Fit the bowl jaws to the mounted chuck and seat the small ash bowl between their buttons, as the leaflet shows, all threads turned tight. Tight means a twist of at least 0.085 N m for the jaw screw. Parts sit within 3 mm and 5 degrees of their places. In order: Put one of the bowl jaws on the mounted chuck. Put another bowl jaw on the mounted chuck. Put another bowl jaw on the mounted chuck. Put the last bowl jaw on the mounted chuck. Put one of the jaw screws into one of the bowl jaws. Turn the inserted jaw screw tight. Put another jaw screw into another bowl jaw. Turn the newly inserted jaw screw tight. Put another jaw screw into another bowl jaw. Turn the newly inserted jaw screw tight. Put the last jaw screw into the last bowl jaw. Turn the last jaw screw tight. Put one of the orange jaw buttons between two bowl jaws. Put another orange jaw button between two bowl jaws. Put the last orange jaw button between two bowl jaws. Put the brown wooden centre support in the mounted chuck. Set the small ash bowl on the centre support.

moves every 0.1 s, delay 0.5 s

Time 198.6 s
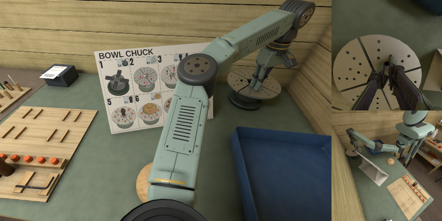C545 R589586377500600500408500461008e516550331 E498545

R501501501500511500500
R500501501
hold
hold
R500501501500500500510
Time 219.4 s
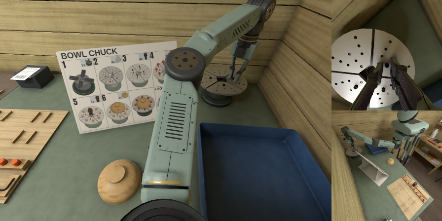C545 R571585392500600500580500440016e507546332 E498545

R503500501500441500500
R502500502500441500500
R501500503500439500500
R501500503500440500500
R500500503500445500500
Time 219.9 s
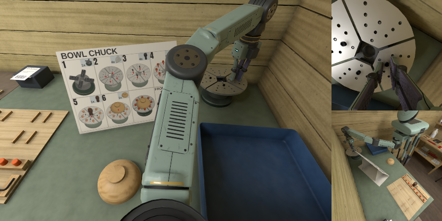C545 R572585391500600500589500546016e508544331 E498545

R500500502500466500500
hold
hold
R500500500500500500500
hold
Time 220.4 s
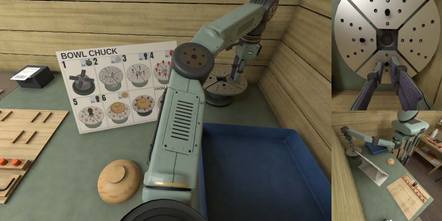C545 R573585393500600500497500600016e511543330 E498545

R500500500500500500484
hold
R500500500500505500500
R500500498500525499500
R500500498500547499500
R499500497500557500500
R498500497500558500500
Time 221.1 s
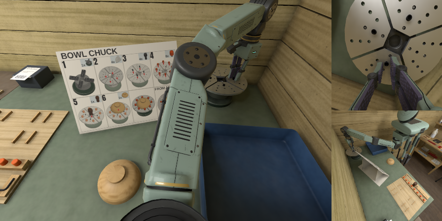C545 R573585393500600500467500594016e511543330 E498545

R498500498500560500500
R497500498500560500500
R497500499500560500500
R497500499500560500500
R496500500500561500500
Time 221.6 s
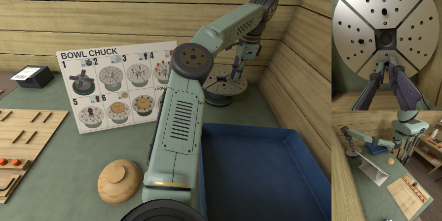C545 R573585392500600500524500597009e510543330 E498545

R496500501500560500500
R497500502500559500500
R497500502500560499500
R498500503500559499500
R498500503501560500500
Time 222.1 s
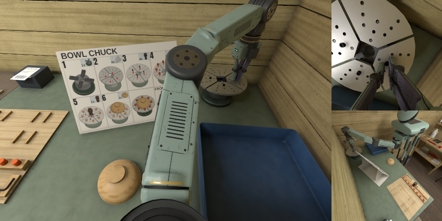C545 R572586391500600500598500520008e507545331 E498545

R499500503501559500500
R500500503500559500500
R500500503500558500500
R501499503500560500500
R502499503500561500500
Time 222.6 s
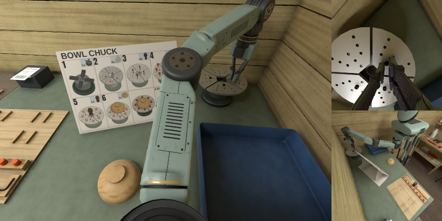C545 R570586392500600499561499421008e506547332 E498545

R502499502500560499500
R503499502500559499500
R503499501500560500500
R503499500501560500500
R503499500500556499500
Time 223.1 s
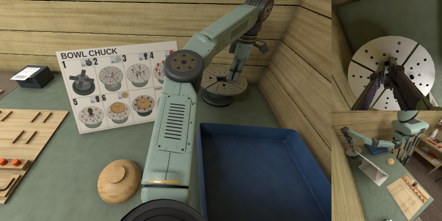C545 R570586393500600500456500410008e508548332 E498545

R501499500500536499500
R500499500500513500510
R500499500500502500508
R499499500500495500500
R499500500500474500500
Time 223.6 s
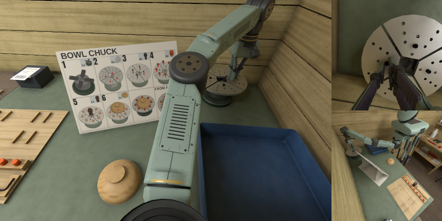C545 R571586394500600500401500511008e511549332 E498545

R498501500500453500500
R497501499500443500500
R496500499500440500500
R497500499500440500500
R498500498499440500500
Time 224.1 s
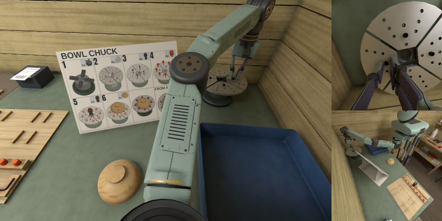C545 R572585394500600500404500529016e511549332 E498545

R499500497499440500500
R499499497500440500500
R499499497500441501500
R499500497500439500500
R501501497500440500500
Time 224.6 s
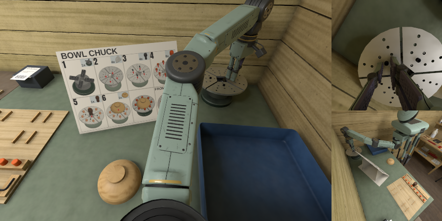C545 R570585394500600500424500435016e508548332 E498545

R502500497500440500500
R503500497500441500500
R503500498500441500500
R502500499500441500500
R503499500500440500500
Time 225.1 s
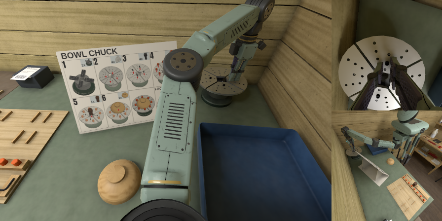C545 R570585392500600500525500403016e506547332 E498545

R503500500499439500500
R503500501500440500500
R503500502500439500500
R503500502500440500500
R502500502500441500500e504501500
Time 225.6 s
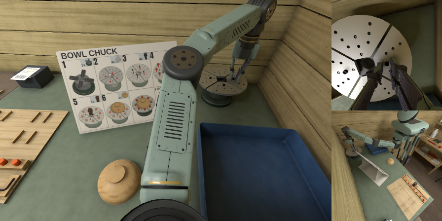C545 R571585391500600500598500480016e506545331 E498545

R501500503500441500500
R500500503500440500500
R500500503500444500500
R500500502500465500500
R500500501500487500500
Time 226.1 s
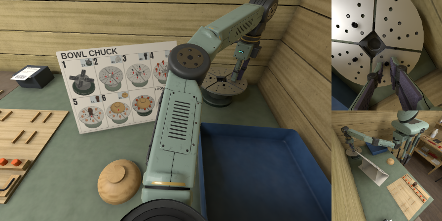C545 R572585392500600500560500580016e509544331 E498545

hold
R500500500500500500500
R500500500500500500484
hold
R500500499500505501500
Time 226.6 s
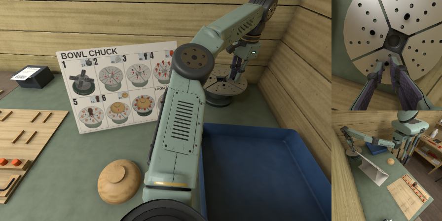C545 R573585393500600500469500595016e511544330 E498545

R500500498500525500500
R500500497500547500500
R499500497500558500500
R498500497500560500500
R498500497500559500500
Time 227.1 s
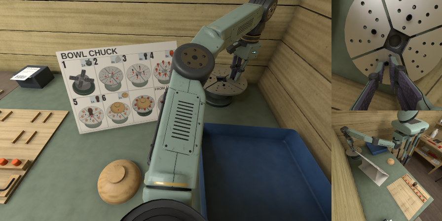C545 R573585393500600500468500595009e511544330 E498545

R497500498499558500500
R497500498499559500500
R497500499500560500500
R496500500500561500500
R496500500500560500500
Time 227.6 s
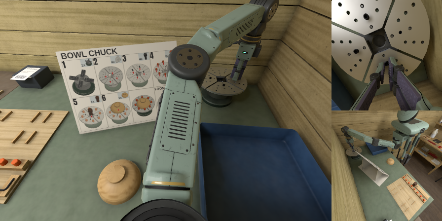C545 R572585392500600500556500583008e509544331 E498545

R497500501500559500500
R497500502500559500500
R497500502500560500500
R498500503500559500500
R498500503500561500500
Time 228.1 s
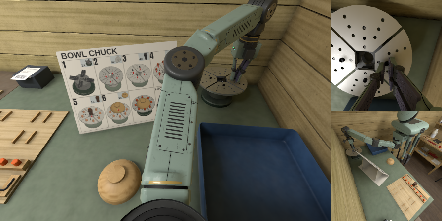C545 R571585391500600500599500487008e507546332 E498545

R499500503500560500500
R500500503500560500500
R501500503500560500500
R501500503500560500500
R502500502500560500500
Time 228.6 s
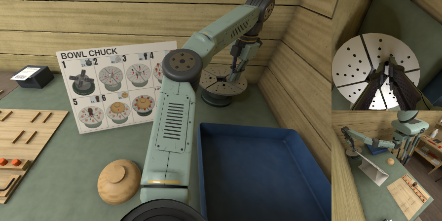C545 R570585392500600500532500405008e506547332 E498545

R502500502500560500500
R502500501500559499500
R503500500500560499500
R502500500500555500500
R501500500500535500500
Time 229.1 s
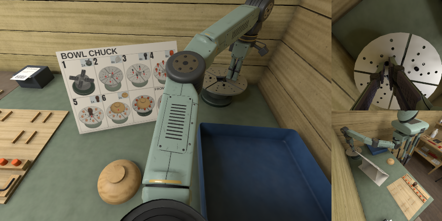C545 R570586394500600500429499430008e509549332 E498545

R500500500500512500510
R500500500500502500508
R499500500500496500500
R499500500500475500500
R498500500500452500500
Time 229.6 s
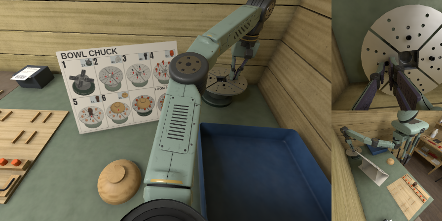C545 R572586394500600500404500527008e511550332 E498545

R497500500500442500500
R497500499500441500500
R498500498500441500500
R498500498500439500500
R498500498500441500500
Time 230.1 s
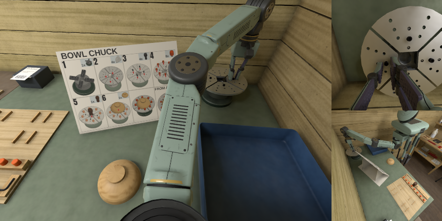C545 R571586394500600500400500506016e510550332 E498545

R499500497499442500500
R499500496499440500500
R500500497500440500500
R501500497500441500500
R502500497500441500500
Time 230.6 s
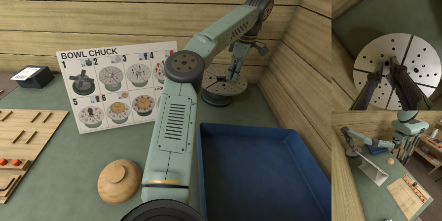C545 R570586393500600500450500413016e508549332 E498545

R502500498500441501500
R503500498500439500500
R503500499500440500500
R502500500500441500500
R503500500500440500500
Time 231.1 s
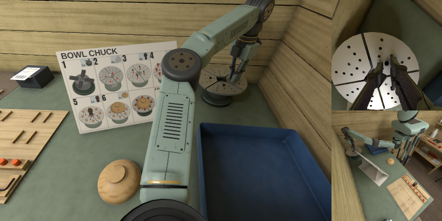C545 R570586392500600500556500417016e506547332 E498545

R503500500500440500500
R503500502500440500500
R503500502500440500500
R502500502500440500500
R501500503500440500500
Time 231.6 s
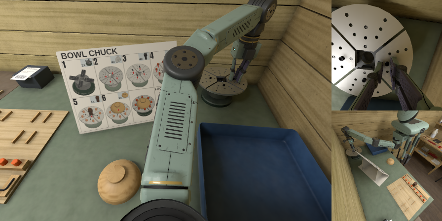C545 R571586391500600500599500514016e507545331 E498545

R500500503500441500500
R500500503500444500500
R500500502500464500500
R500500501
hold
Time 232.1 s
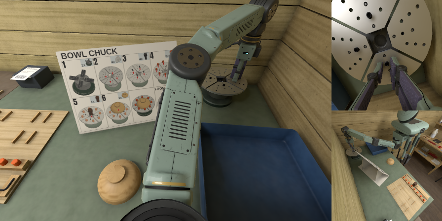C545 R573586392500600500531500595016e509544331 E498545

hold
R500500500500500500484
R500500499500504500500
R501500498500525500500
R500500498500547500500
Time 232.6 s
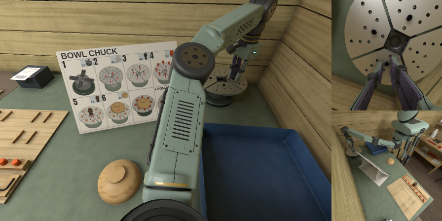C545 R573586393500600500467500594016e511543330 E498545

R500501497500558500500
R499501497500559500500
R499500497499560500500
R498500497499559500500
R498500498500560500500
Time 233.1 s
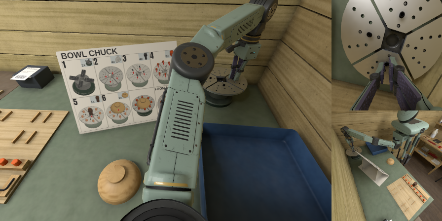C545 R573586393500600500492500600008e510543330 E498545

R497500498500560500500
R497500499500561500500
R497500500499560500500
R497500500499559500500
R497500501500559500500
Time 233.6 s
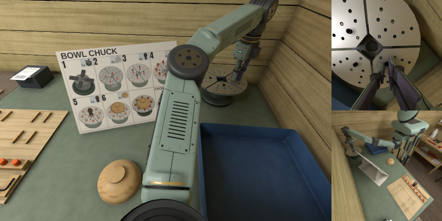C545 R572586391500600500585500552008e508545331 E498545

R497500502500559500500
R498500502500559500500
R498500502500560500500
R499500503500559500500
R500500503499559500500
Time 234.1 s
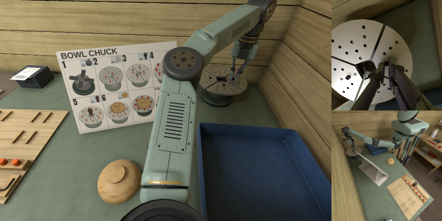C545 R570586391500600500584500445008e506546332 E498545

R500500503500560500500
R501500503500560500500
R501500502500557500500
R501500502500544500500
R501500501500529500500
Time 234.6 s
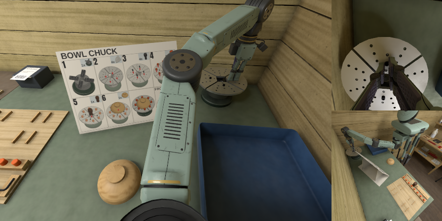C545 R570586393500600500488500401008e506548332 E498545

R500500501500521500500
R500500501500520500500
R500500501500519500500
R501500501500522500500
R502500500500536500500
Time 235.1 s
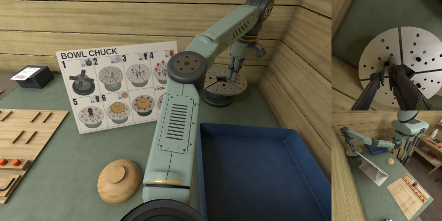C545 R571586394500600499412499452008e509549332 E498545

R502500500500547500500
R501500500500534500500
R500500500500513500510
R500500500500502500508
R500500500500495500500
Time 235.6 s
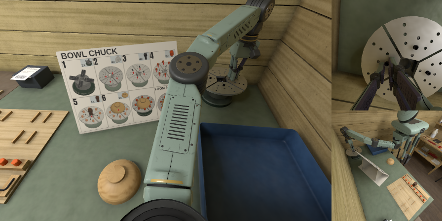C545 R571586394500600499400500492008e511549332 E498545

R499500500501474500500
R498500500501453500500
R497500500500442500500
R497500500500440500500
R497500499500440500500
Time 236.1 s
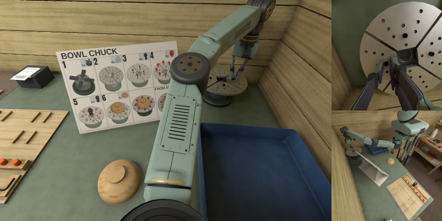C545 R572586394499600499405500531016e511549332 E498545

R497500498500440500500
R498500497500440500500
R499500497500440500500
R500500497500441500500
R500500497500441500500
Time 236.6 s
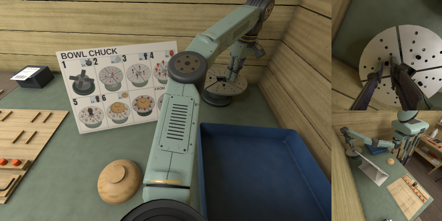C545 R570586394499600500424499435016e509549332 E498545

R501500497500439500500
R502500497500441500500
R502500497500440500500
R502500498500440500500
R503500499500441501500
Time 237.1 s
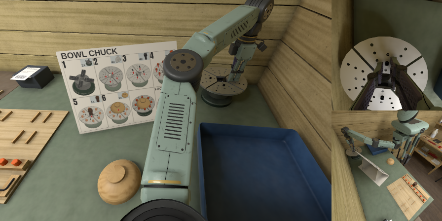C545 R570586392500600500515500401016e507548332 E498545

R504500499500440501500e505501499
R504500500500439500500
R502501501500440500500
R502500502500441500500
R502500502500440500500
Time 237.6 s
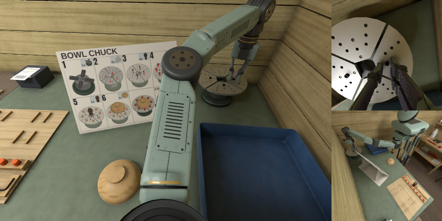C545 R571586391500600500595500469016e506546332 E498545

R502500503500440500500
R502500503500440500500
R501500503500441500500
R500500503500444501500
R499500502500465500500
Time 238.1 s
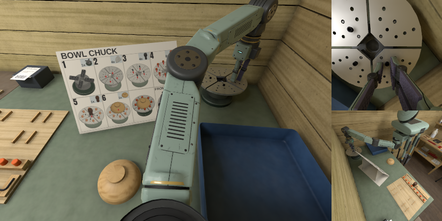C545 R572586392500600500569500572016e508545331 E498545

R500500500500488500500
hold
hold
R500500500500501500484
R500500500500504500500
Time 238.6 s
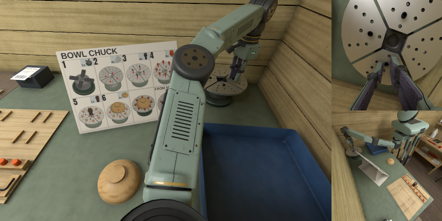C545 R573586393500600499471500596016e511544330 E498545

R500500499500523500500
R501500498500544500500
R500500497500553500500
R500500497500555499500
R499500497500555499500
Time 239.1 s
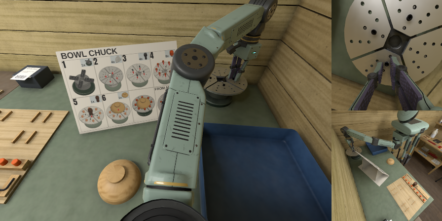C545 R573586393500600500468500595015e511544330 E498545

R498500498500556500500
R498500498500554500500
R498500498500555500500
R497500499500556500500
R497500499499556500500
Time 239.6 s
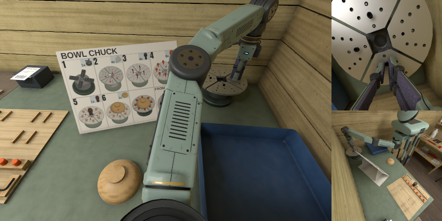C545 R573586392500600500550500587008e509545331 E498545

R497500500499555500500
R497500501500556500500
R497500501500556500500
R498500502500555500500
R498500502500555500500
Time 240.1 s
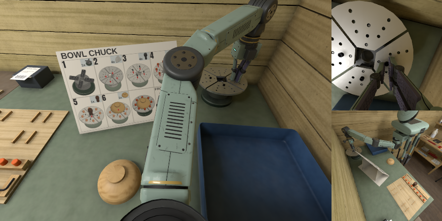C545 R571586391500600500600500501008e506546332 E498545

R499500502500555500500
R499500502500554500500
R500500503500556500500
R500500503500556500500
R501500503500554500500
